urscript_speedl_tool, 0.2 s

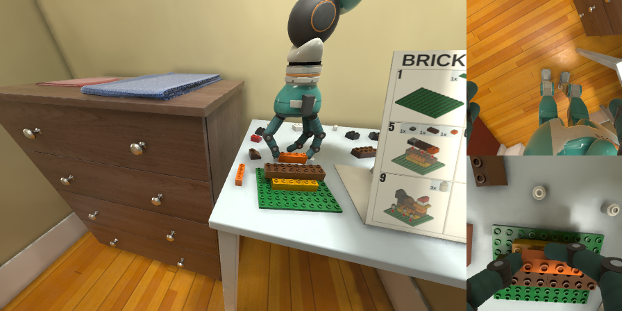R 130 186 315, 3 100 -1, 100 -3 9, 38, tips 0 -29 144, 12 8 140, -12 44 147. L -265 -134 -16, 0 100 0, 70 0 72, 126, tips 0 75 145, 12 -74 147, -12 -74 147. Base. Head -46 32. Camera 255, 0 53 85, 100 0 0

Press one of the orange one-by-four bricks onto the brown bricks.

speedl(in_tool([-0.003, -0.001, 0.044, 0.00, 0.00, 0.00]), a=5) # right
rq_move(208) # right
set_thumb([0.000, 0.000, 0.000]) # right
set_index([0.000, 0.000, 0.000]) # right
set_middle([0.000, 0.000, 0.000]) # right
speedl(in_tool([0.000, 0.000, 0.000, 0.00, 0.00, 0.00]), a=5) # left
rq_move(0) # left
set_thumb([0.000, 0.000, 0.000]) # left
set_index([0.000, 0.000, 0.000]) # left
set_middle([0.000, 0.000, 0.000]) # left
set_base([0.000, 0.000, 0.00])
set_head([0.00, 0.00])
